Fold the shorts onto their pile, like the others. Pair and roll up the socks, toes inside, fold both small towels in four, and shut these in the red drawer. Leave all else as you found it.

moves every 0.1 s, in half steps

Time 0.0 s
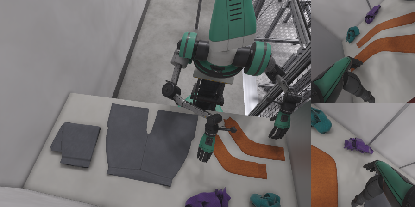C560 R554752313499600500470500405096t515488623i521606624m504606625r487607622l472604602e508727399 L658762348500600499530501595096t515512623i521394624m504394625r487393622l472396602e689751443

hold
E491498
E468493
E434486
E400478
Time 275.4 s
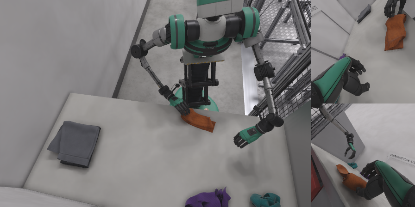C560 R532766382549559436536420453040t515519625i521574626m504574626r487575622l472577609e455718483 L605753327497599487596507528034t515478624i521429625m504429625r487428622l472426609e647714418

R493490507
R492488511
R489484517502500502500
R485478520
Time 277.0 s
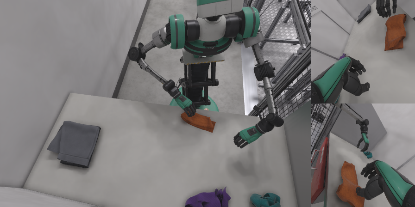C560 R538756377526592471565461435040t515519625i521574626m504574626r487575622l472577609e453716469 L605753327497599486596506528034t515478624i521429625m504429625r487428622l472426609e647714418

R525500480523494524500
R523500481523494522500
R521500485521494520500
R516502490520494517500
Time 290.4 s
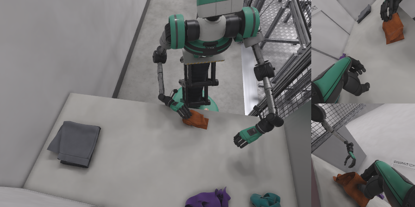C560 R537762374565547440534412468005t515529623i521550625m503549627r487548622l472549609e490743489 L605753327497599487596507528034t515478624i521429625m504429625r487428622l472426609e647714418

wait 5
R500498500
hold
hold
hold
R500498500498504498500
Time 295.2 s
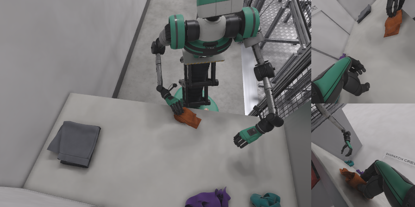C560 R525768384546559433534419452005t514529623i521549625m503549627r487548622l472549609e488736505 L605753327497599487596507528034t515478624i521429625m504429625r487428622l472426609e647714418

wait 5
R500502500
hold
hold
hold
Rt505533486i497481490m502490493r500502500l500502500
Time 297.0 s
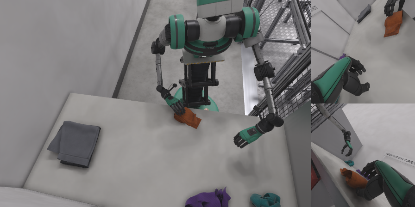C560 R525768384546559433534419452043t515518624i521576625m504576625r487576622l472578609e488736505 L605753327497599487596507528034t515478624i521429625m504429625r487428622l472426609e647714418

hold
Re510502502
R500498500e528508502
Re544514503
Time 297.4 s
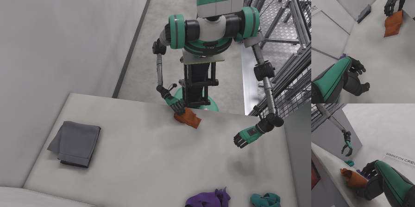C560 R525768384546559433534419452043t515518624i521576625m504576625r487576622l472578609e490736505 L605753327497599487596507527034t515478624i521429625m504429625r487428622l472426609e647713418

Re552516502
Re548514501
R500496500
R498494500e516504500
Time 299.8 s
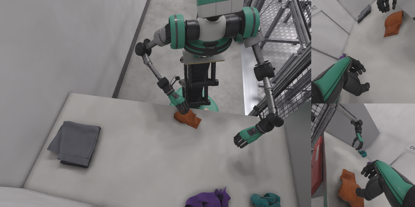C560 R528755381529588463557453433043t515518624i521576625m504576625r487576622l472578609e462724490 L605753327497599487596506528034t515478624i521429625m504429625r487428622l472426609e647714418

R524496475525494520500
R520498477525494520500
R520500479525494520500
R519502483523494520500
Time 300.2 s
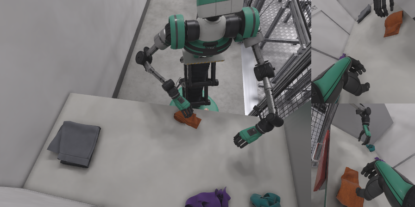C560 R532755377517597480565474429043t515518624i521576625m504576625r487576622l472578609e463728473 L605753327497599487596506528034t515478624i521429625m504429625r487428622l472426609e647714418

R516500486522494518500
R511500492518496515500
R507500495512496512500
R505502497507498507500
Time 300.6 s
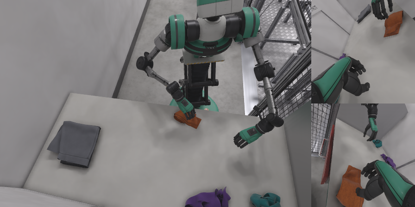C560 R533756375505600494570493429043t515518624i521576625m504576625r487576622l472578609e464729460 L605753327497599487596506528034t515478624i521429625m504429625r487428622l472426609e647714418

hold
hold
hold
R498502502504496503500t500495500i500505500m500505500r500506500l500505500
R498508502507494507500t500492500i500507500m500508500r500508500l501504501
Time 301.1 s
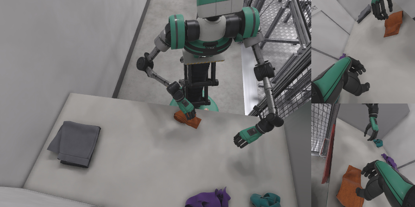C560 R534756375504600496570494429045t515517624i521577625m504577625r487577622l472579609e465729459 L605753327497599487596507528034t515478624i521429625m504429625r487428622l472426609e647714418

R498514502509492509500t500493500
R498518502510492512500l500503500
R498520502512492512500l500503500
R498520502512494512500
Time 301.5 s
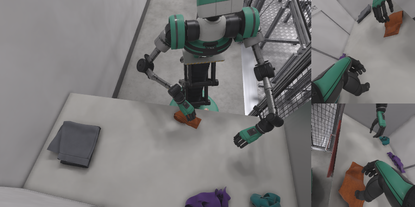C560 R533760376496600503574505433058t515510624i521583625m504584625r487584622l473585609e466728454 L605753327497599487596506528034t515478624i521429625m504429625r487428622l472426609e647714418

R498522502510496512500l500501500
R498520502508498511500
R500520502507500509500
R500516502505500507500
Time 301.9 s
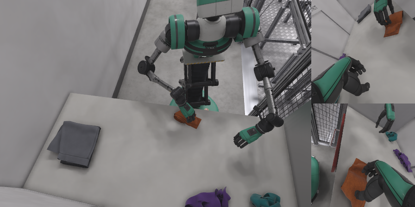C560 R532764376488599510575515435058t515510624i521583625m504584625r487584622l473586609e468729450 L605753327497599487596506528034t515478624i521429625m504429625r487428622l472426609e647714418

R500512502505500505500
R500508500503500505500
hold
hold
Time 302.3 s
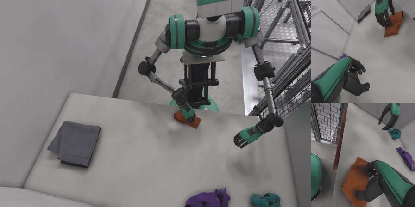C560 R532766377485598513574519436058t515510624i521583625m504584625r487584622l473586609e469729449 L605753327497599487596506528034t515478624i521429625m504429625r487428622l472426609e647714418

hold
R498502502
R498506502
R498508502
R500508502
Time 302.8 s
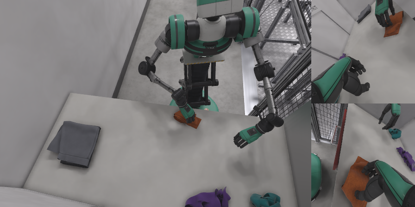C560 R532767377485598513574519436058t515510624i521583625m504584625r487584622l473586609e469729450 L605753327497599487596507528034t515478624i521429625m504429625r487428622l472426609e647714418

R500508502
R500508500
R498508500
R498508502
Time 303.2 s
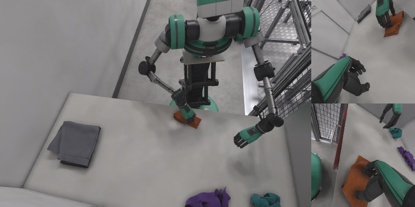C560 R531769377485598513574519436058t515510624i521583625m504584625r487584622l473586609e469730450 L605753327497599487596507528034t515478624i521429625m504429625r487428622l472426609e647714418

R498508502
R500508502
R500508502
R500508502
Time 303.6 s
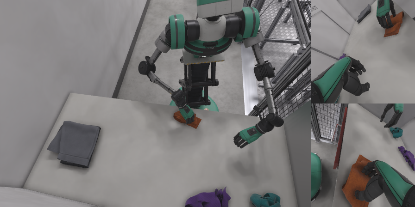C560 R531771377485598512574519436058t515510624i521583625m504583625r487584622l473586609e469730451 L605753327497599487596507528034t515478624i521429625m504429625r487428622l472426609e647714418

R498508502
hold
Ri500501501m500500501
hold
Ri501502501
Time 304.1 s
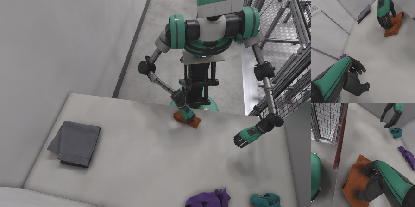C560 R531771377486598512574518435057t515510624i521582626m504583625r487584622l473586609e468730451 L605753327497599487596507528034t515478624i521429625m504429625r487428622l472426609e647714418

hold
R500508502502502500500
R500508502500502498500i500502500
R498510502m500501501
R498508502500500498500
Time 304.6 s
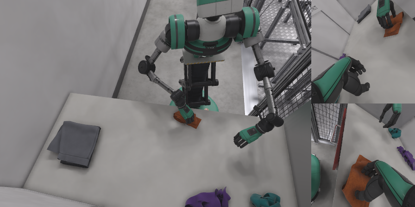C560 R531771377488599511574517435057t515510624i521582626m504583625r487584622l473586609e468730452 L605753327497599487596507527034t515478624i521429625m504429625r487428622l472426609e647714418

R498508502i500503499
Rm500502500
Ri500503500
Rt500501501
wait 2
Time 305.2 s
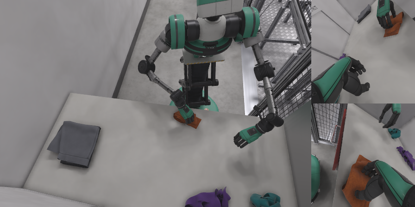C560 R531771377488599511574516435057t515511625i521583625m504583625r487584622l473586609e468730453 L605753327497599487596507527034t515478624i521429625m504429625r487428622l472426609e647714418

hold
Ri500499500m500499501r500498500l500499500
Rt500502499i500496500m500495500r500495500l500496500
Ri500495500
Rt500503499i500495500m500495500r500495500l500496500
Rt500505500i500495500m500495500r500495500l500496500
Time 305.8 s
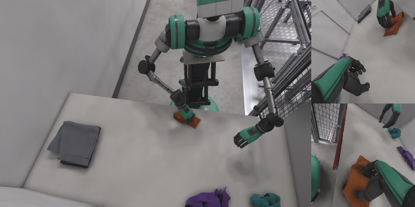C560 R531771377488599511574516435051t515512624i521578625m504578625r487578622l473581609e468730452 L605753327497599487596507528034t515478624i521429625m504429625r487428622l472426609e647714418

Ri500495500r500495500l500496500
Rt500505500i500495500m500496500r500495500l500496500
R500508502t500505500i500495500m500496500r500495500l500496500
Rt500505500i500495500m500496500r500495500l500496500
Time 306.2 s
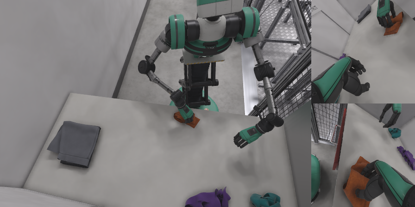C560 R531772377488599511574516435042t515515624i521572625m504572625r487572622l472575609e468730452 L605753327497599487596507528034t515478624i521429625m504429625r487428622l472426609e647714418

R500506502t500505500i500496500m500496500r500495500l500496500
Rt500506500i500496500m500496501r500495500l500496500
R500506502500500500500i500496500m500496501r500495500l500496500
Rt500506500i500496500m500496500r500495500l500495500
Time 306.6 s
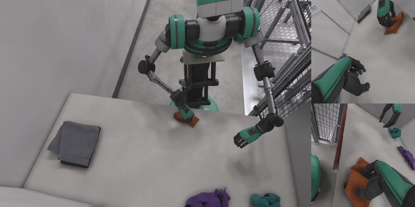C560 R531772377488599511574516435035t515517625i521567625m504567625r487566622l472570609e468730453 L605753327497599487596507528034t515478624i521429625m504429625r487428622l472426609e647714418

R500508502t500503500i500496500m500495500r500494500l500495500
Rt500502500i500496500m500495500r500494500l500495500
Ri500495500m500495500r500494500l500494500
Ri500495500m500495500r500494500l500494500
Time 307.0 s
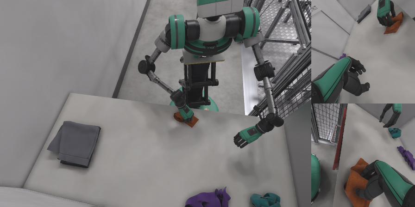C560 R531772377488599511574516435031t515516625i521562625m504561625r487559622l472563610e468730453 L605753327497599487596507528034t515478624i521429625m504429625r487428622l472426609e647714418

Ri500495500m500495500r500493499l500494500
Ri500495500m500495500r500493499l500494500
Ri500495500m500495500r501493499l500494500
Ri500494500m500495500r501494500l500494500
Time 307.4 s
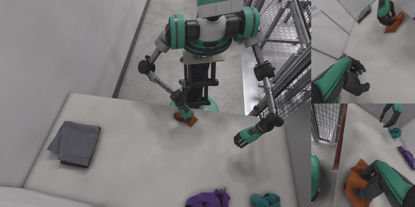C560 R531772377488599511574517435027t515515625i521558626m504557626r487553622l472557610e468730453 L605753327497599487596507528034t515478624i521429625m504429625r487428622l472426609e647714418

Ri500494500m500494500r500494500l501494500
Ri500493499m500494499l501494500
Ri500493498m500494499
Rt500509499i500495499m500498499
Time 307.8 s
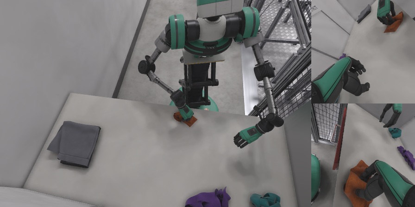C560 R531772377488599511574517435021t515514625i521551625m504550626r487548622l473549610e468730453 L605753327497599487596507528034t515478624i521429625m504429625r487428622l472426609e647714418

R498508502t501523496i499492497m500496498
Rt503538490i499485493m501492496
Rt505548483i498479489m501488494
hold
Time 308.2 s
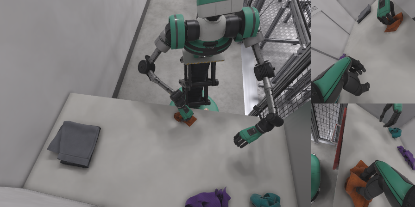C560 R531772377487599511574517435012t515522624i522549625m504549625r487549623l473549610e468730453 L605753327497599486596507527034t515478624i521429625m504429625r487428622l472426609e647714418

R502506500t504544483i496479490m501487494r501498499
Rt505544482i497478489
Rt505545482i497477488m502486493
Rt505546481
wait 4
R500506500
hold
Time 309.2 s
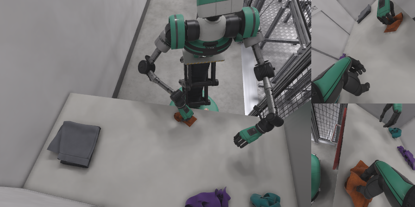C560 R531772377487599511574517435011t515523625i521549625m504549626r487549623l473549610e468730452 L605753327497599487596507528034t515478624i521429625m504429625r487428622l472426609e647714418

hold
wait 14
R502496500502500502500
R502490500505500505500
R504482499509500509500
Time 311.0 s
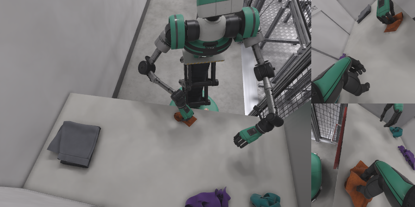C560 R531770377485598514573520435010t515524625i521549625m504549626r487549623l473549610e468730451 L605753327497599487596506528034t515478624i521429625m504429625r487428622l472426609e647714418

R505474497512500514500
R507468495515500519500
R507470493517500521500
R509474493519500523500
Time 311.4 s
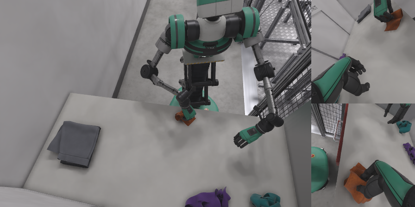C560 R531764377472593524570537438010t515524625i521549625m504549626r487549623l473549610e473729441 L605753327497599487596506528034t515478624i521429625m504429625r487428622l472426609e647714418

R509478493521500523500
R509482491523500524500
R509484491521500523500
R511488492521498523500e539478445
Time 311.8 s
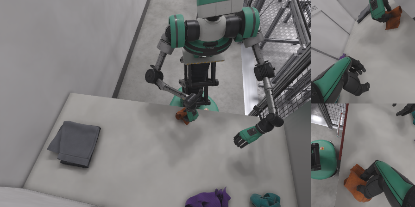C560 R533760376458582538562557445009t516525625i521549625m504549626r487549623l473549610e481727430 L605753327497599487596506528034t515478624i521429625m504429625r487428622l472426609e647714418

R511490494520498525500e533470444
R509492491520500525500e533464444
R509492491521500523500e534464449
R511492492521500523500e536462451
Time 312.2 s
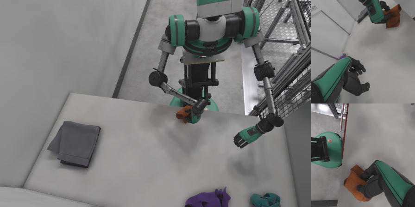C560 R534758374445567549550574456009t516525625i521549625m504549626r487549622l473549610e488720419 L605753327497599487596506528034t515478624i521429625m504429625r487428622l472426609e647714418

R511496494521500523500e536458453
R511496492521500523500e538450453
R512496490521500523500e542444454
R514500488521500523500e553446458
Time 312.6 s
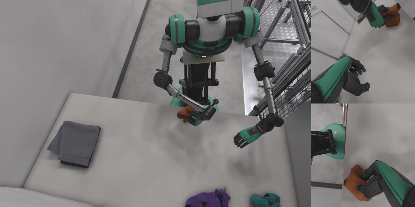C560 R536757373435548558536588468009t516525625i521549625m504549626r487549622l473549610e496710409 L605753327497599487596506528034t515478624i521429625m504429625r487428622l472426609e647714418

R516504486519500523500t504544481e564452463
R519506485515500519500e569466474
R519508485510500514500e565480484
R514508488507500509500e552488492
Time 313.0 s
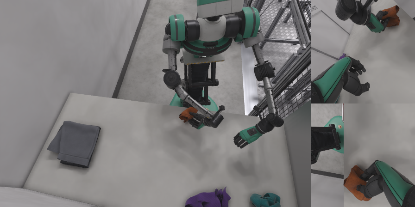C560 R540758370430533563525594478009t516525625i521549625m504549626r487549622l473549610e510703403 L605753327497599487596506528034t515478624i521429625m504429625r487428622l472426609e647714418

R509504491505500507500e537488496
R505502497
hold
hold
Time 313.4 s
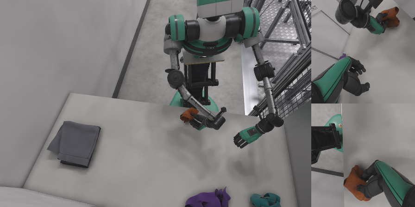C560 R541758369429531563523595479009t516525625i521549625m504549626r487548622l473549610e515701402 L605753327497599487596507527034t515478624i521429625m504429625r487428622l472426609e647714418

hold
hold
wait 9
R502502498
R505508495
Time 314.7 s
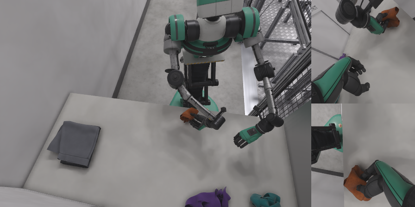C560 R541758369429531563523595479009t516525625i521549625m504549626r487548622l473549610e515701402 L605753327497599487596507528034t515478624i521429625m504429625r487428622l472426609e647714418

R509512491500498500500e525492498
R514514490e530490501
R514512490498500498500e526494500
R514512490497500495500
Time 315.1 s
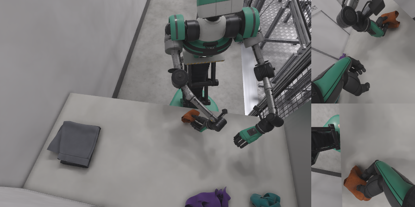C560 R543761367429532563524595479009t516525625i521549625m504549626r487548622l473549610e521700402 L605753327497599487596507528034t515478624i521429625m504429625r487428622l472426609e647714418

R514512488495500495500
R514512488493500493500
R514510488491500491500
R514508488488500486500
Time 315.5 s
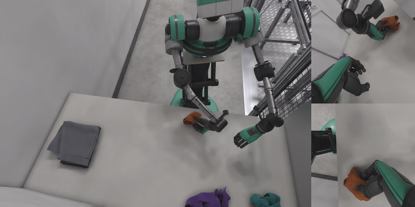C560 R546764364431538561529592475009t516525625i521549625m504549626r487549622l473549610e523700402 L605753327497599487596507528034t515478624i521429625m504429625r487428622l472426609e647714418

R514506490486500484500
R511506492485500481500
R509504491485500481500
R507504493485500481500
